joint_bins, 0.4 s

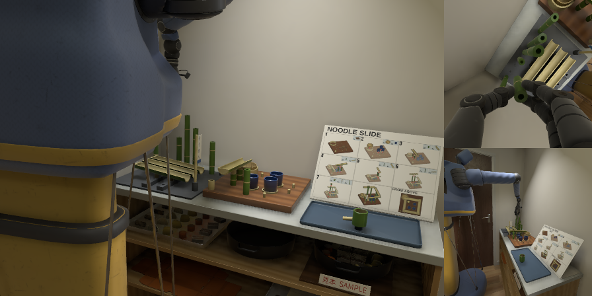R joints 103 1 -118 70 -66 25 -41, 871 124 1091, -5 4 -100, -93 -37 4, 9, tips 0 -16 175, 15 15 178, -15 15 177. Torso joints 869. Base. Camera -751 -500 1341, 94 22 -24, 23 -97 3

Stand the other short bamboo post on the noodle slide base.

139 155 119 177 139 116 88 0 128 128 128 128 128 128 128 128 128 128 128 128 128
